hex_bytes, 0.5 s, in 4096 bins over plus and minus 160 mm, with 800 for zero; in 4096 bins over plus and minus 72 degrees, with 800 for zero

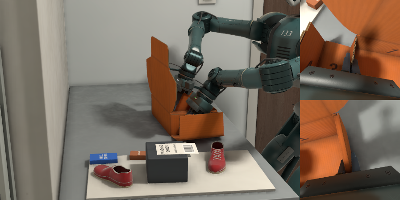R 85 576 1770, -39 91 -11, -25 1 97, 10. L 108 567 1517, -60 79 -14, -23 0 97, 2. Base. Camera 600, 0 30 96, 100 1 0

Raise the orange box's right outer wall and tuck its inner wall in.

8697FC7718038047FBF0188A7F96EF8017027F9D55800800800
